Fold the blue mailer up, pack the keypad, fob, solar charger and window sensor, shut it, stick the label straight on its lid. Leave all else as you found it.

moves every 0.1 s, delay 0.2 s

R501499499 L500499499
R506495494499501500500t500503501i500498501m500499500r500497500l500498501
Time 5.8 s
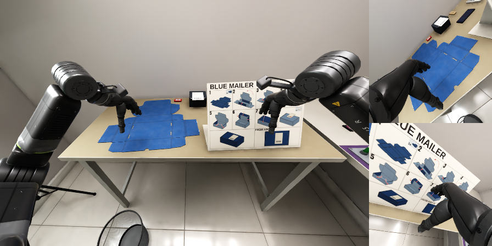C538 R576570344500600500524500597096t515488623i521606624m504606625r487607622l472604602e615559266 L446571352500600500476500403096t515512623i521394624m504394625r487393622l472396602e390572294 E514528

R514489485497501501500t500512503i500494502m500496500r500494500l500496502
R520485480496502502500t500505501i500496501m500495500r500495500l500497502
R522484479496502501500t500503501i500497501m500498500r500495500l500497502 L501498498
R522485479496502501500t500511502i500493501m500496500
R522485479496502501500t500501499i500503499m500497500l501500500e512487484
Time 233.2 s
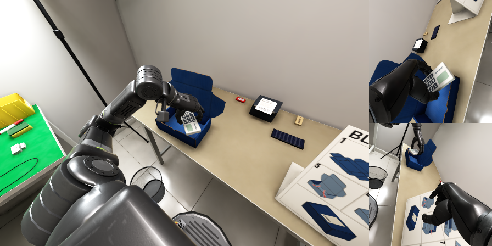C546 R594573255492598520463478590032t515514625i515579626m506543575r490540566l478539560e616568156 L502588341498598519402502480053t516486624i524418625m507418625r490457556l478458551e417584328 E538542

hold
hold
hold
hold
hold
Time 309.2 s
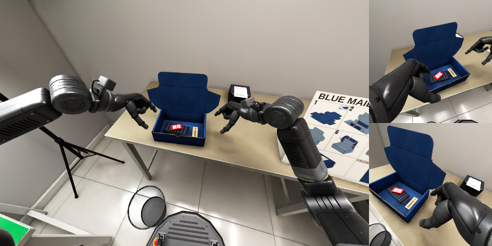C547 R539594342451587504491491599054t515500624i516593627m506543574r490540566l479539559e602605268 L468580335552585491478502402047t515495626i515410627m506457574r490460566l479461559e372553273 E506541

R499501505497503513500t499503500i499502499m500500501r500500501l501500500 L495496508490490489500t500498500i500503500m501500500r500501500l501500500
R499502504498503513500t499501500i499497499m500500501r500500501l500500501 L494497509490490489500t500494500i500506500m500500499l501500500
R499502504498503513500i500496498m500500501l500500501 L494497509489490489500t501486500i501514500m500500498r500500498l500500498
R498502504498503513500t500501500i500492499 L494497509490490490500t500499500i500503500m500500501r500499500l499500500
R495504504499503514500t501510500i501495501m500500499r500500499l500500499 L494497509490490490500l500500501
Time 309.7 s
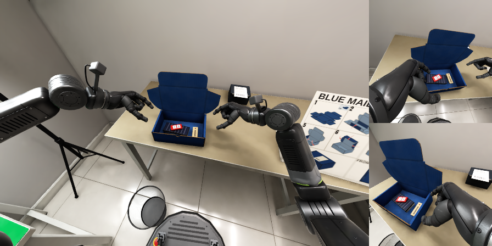C547 R537595346430572503499495600044t515509624i515593626m506543574r490540566l479539559e599611264 L466577341572568486497483401046t515494624i515411626m507456574r490460566l479461559e371554271 E506541

R491506504499503514500t501522498i501484500m500500497r500500497l501500497 L493497508490490489500t499505500i499496500m500500502
R490507503499504514500t500501500i500498500m501500500r499500500l501500500 L493497508490490489500i500499500r500500501
R490507503500504514500t500505499i500490498m500500499r500500499l500500499 L493498509489490489500t500498500i500502500
R490507503500504513500t499489501i499505500m500500502r500500502l500500502 L493498509489491489500t500496500i500503500
R490507503499504514500t500495500i500502500r500500501 L493498509490491489500t501485499i501514499m500500497r500500497l500500498
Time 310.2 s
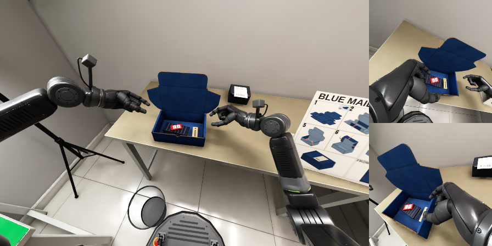C547 R532597349415552506506498600023t515522624i516577626m506544573r490540564l479539558e592618259 L463576346587549490510463407041t515492625i515415626m506456574r490459566l479461560e371555270 E506541

R490508503499504514500m500500501 L493498509490490490500t500497500i500503500m499500500r500501500l500500499
R490507502500504513500t500499500i500500499 L494497509488491491500t501488499i501511499m500500499r500500499
R492508502500503511500i500499500 L497494509486494495500t500505500i500495500m500500501r500500501l500500501e503496508
R494511502499503509500 L499492509484496499500t500505500m500500501
R497512501500502505500 L500490509483498501500i499493500m500500501
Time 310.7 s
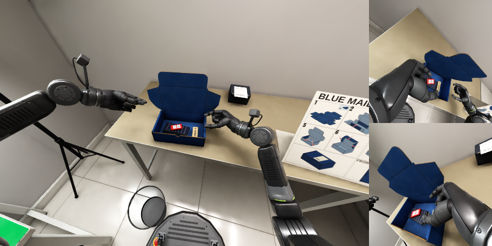C547 R527600351406531511512501599034t515513624i515580626m506543574r490540566l479539560e582625253 L459575351595531497515445418028t515483624i515423626m506457573r490460565l479461559e371555269 E506541

R499513499 L500491509482498501500
R501510499 L500491510482498501500
R501507499 L500492510482498501500
R501505499 L500492510482498501500
R501505499 L500492509483498501500
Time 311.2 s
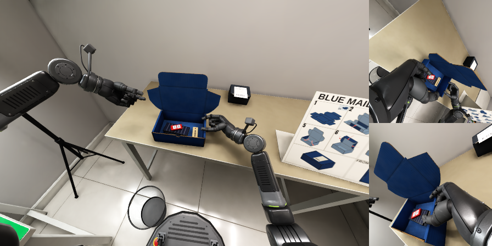C547 R524607352403521515516503599033t515514624i515579626m506543574r490540566l479539560e578628249 L458571358596528494519420443034t515487624i515419625m506456574r490460566l479461559e376553280 E506541

Ri499501500 L501495505489499501500
hold
Ri498501499
Rt497501500
hold
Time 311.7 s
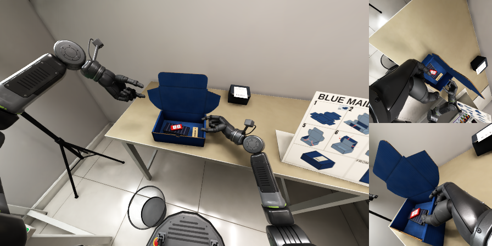C547 R524608352403520515516502599033t517513624i516579626m506543574r490540566l479539560e578628248 L458568361596527490522409464035t515487624i515419625m506456574r490460566l479461559e382551289 E506541

R501503499t496501500
Ri498501500
R501503499499500500500i497501500 L502498499
Rt495500499
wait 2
Ri498501500 L503498503494496502500
L505497507487492504500
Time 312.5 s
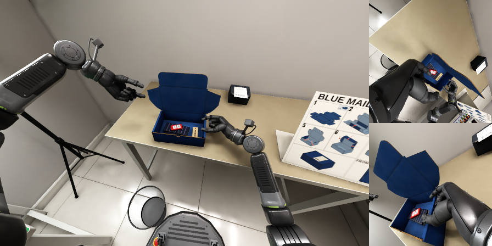C547 R524608352403520515516502599032t516514624i515580625m506543574r490540566l479539560e578628248 L458568361596527490522409464035t515487624i515419625m506456574r490460566l479461559e382551289 E506541

Rt496499500 L507496509485491504500
L507497509485491504500
L506497509485491504500
L505497509484491505500e518488516
Rt495500500 L506497509484491505500e520487517
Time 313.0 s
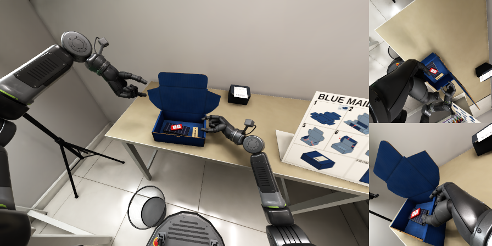C547 R524608352403520515516502599033t515514624i515580625m506543574r490540566l479539560e578628248 L460567365595531496530406486035t515487624i515419625m506456574r490460566l479461559e388548295 E506541

L506497509485491504500
L505498509485491504500
L505498509485491504500
Rt495500500 L506499509485491504500
L505499509485491504500
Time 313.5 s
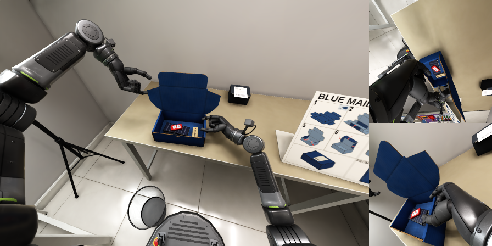C547 R524608352403520515516502599033t515514624i515580625m506543574r490540566l479539560e578628248 L462566370593538501537409520035t515487624i515419625m506456574r490460566l479461559e398543304 E506541

L505499509485490505500
L506499508486491505500
L512498505494494503500
L520498501503496501500
L527497497511498501500
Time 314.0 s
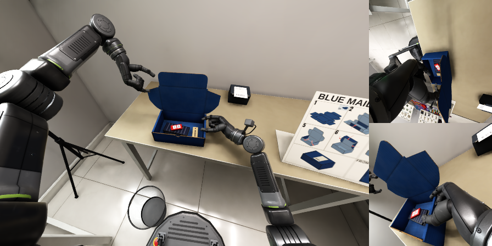C547 R524608352403520515516502599033t515514625i515580625m506543574r490540566l479539560e578628248 L464567375589546505538421548035t515487624i515419625m506456574r490460566l479461559e413540312 E506541

L529497494517500500500e482499492
L520497494519501498500e476500487
L507498494518502497500
L500498494518503497500
L499499494518503497500
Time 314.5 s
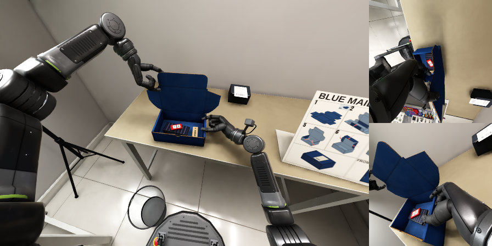C547 R524608352403520515516502599033t515514625i515580625m506543574r490540566l479539560e578628248 L476566375588544517537414535035t515487624i515419625m506456574r490460566l479461559e407539309 E506541

L499499494518502497500
Ri499501500 L500500494518502497500t499500500
L500500495518503497500
L500501496518503497500
Rt496500499 L500501496518503497500t497499500
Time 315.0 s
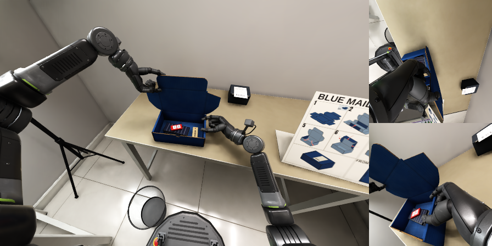C547 R524608352403520515516502599033t515514625i515580625m506543574r490540566l479539560e578628248 L476566373591532526532405503035t516488624i514419625m506456574r490460566l479461559e394544301 E506541

L500502495518504497500i502501501
L500502496519505498500t495499500
L500503496519505499500i503501500
L500503496518505500500t494498499i504501500e488506486
L500504497519506500500i504501500e489506487
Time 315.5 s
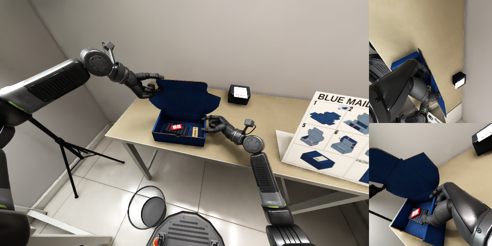C547 R524608352403520515516502599033t515514624i515580625m506543574r490540566l479539560e578628248 L476566371594518528527409469036t518488625i513418626m506456574r490460566l479461559e385550293 E506541

Rt495499500 L500504497519506500500t493498499
Ri499500500 L500504497518505500500
L500504497519505501500t493499499
L500506497519505503500
L501508497517505503500t493501500i503499501
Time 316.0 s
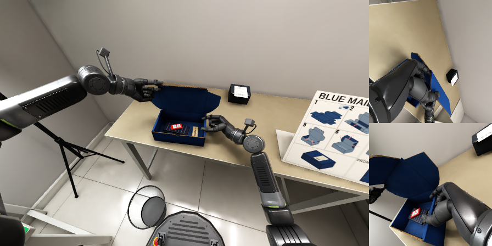C547 R524607352403520515516502599033t515514624i515580625m506543574r490540566l479539560e578628248 L475568368597510523522424440033t516486624i515420625m506456574r490460566l479461559e380553286 E506541

L501510498514504502500
L501517500
Ri499499500 L501525502499501501500t494501499i501496500
L502528504493500500500i500494500
L503528505490500500500
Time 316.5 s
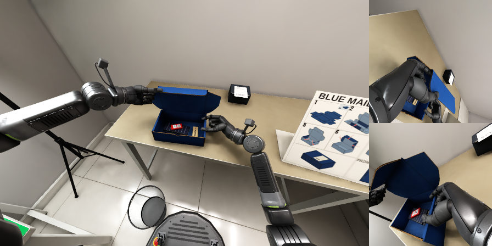C547 R524607352403520515516502599033t515514624i515580626m506543574r490540566l479539560e578628249 L475573367598508519520443420033t515487625i518423626m506456574r490460566l479461559e378557283 E506541

L503526508488500500500i500494500e507501510
L503522508487501499500t496496500i499494500
Rt494498499i498499499 L500501499489501499500i499494499
L496481489491500499500t498494500i498495499
L495473488490500497500t503498500i498501499
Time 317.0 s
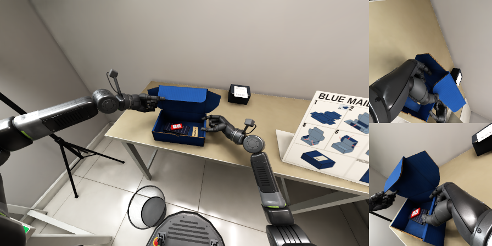C547 R524607352403520515516502599033t515514624i515580626m506543574r490540566l479539560e578628248 L475585370598510516519430431038t512491624i517419626m506456574r490460566l479461559e381559287 E506541

L496480491487501496500t505500500i499503500
Rt495499500i499500500 L497483494485501495500t504501500
L495485495487501496500i500502500
R501499499 L487488497499502500500i500501500
R501494499 L478491499511503505500
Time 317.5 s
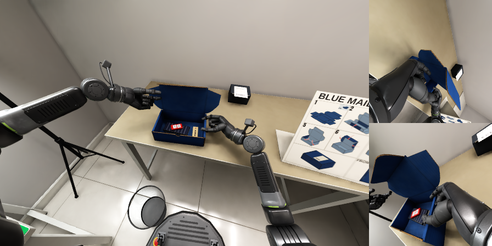C547 R524607352403520515516502599033t515514624i515579625m506543574r490540566l479539560e578628248 L473576365599508514514416448034t514487624i515418625m506456574r490460566l479461559e379556285 E506541

R501489499i499501501 L474494500516503507500
R503486499t498500500i500501501 L474496501516504507500t501499500i500501500
R507485500500500499500t503501500i501500500 L475500502516506507500t501500500
R512486500t504501501i501499500 L477503503516507506500t500499500
R518485501501500498500t504502501 L478504503515508506500
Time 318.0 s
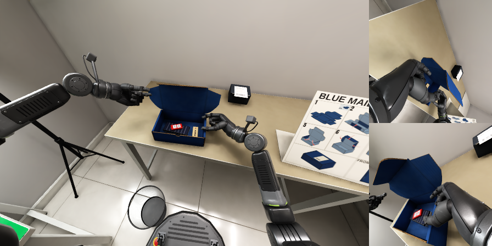C547 R524604351403521515516503599034t510513624i514580626m506543574r490540566l479539560e579627250 L463572365599512511516424438034t515487624i515419625m506456574r490460566l479461559e375555278 E506541

R523485501501500497500t502500500 L478505503515508506500i500501500
R526485500501500497500t501501500i500499500 L483505506516508505500t500495500i500505500m500500499r500500499l500500499
R526484500500499497500 L489506509516509504500t500499500i500502500m500500501r500500501l501500500
R526484501500499497500t501505499i501495499m500500499r500500499l500500499 L495507512516509503500t500496500i500505500m500500499r499500500e505507509
R526485502501500496500t501500500i500499500m499500500r501500500l501500500 L499508515516509503500t500501500i500499500m500500501r500500501l500500501
